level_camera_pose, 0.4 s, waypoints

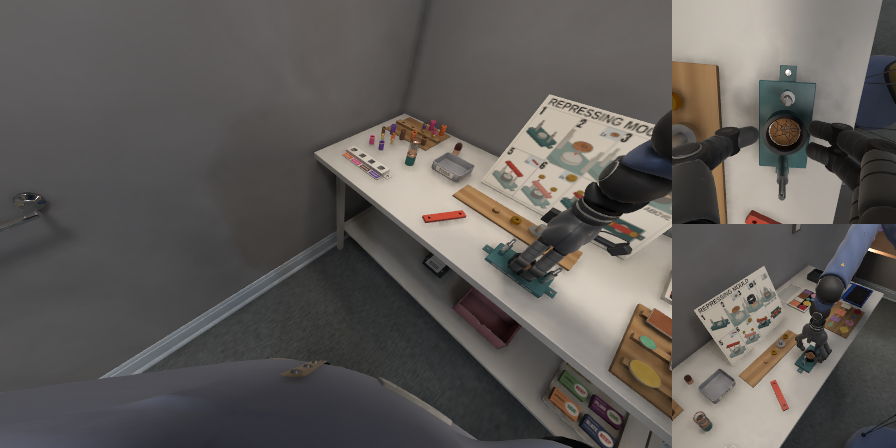R 483 499 286, 1 100 1, -79 1 -61, 60, tips 0 -43 170, 15 38 167, -15 39 167. Base. Camera 546, 0 77 63, 100 1 0
R621625321501600501421501439060t500500500i500500500m500500500 B500500500

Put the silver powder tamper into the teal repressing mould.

R628610330501600501421501439060t500502498i500502502m500501502
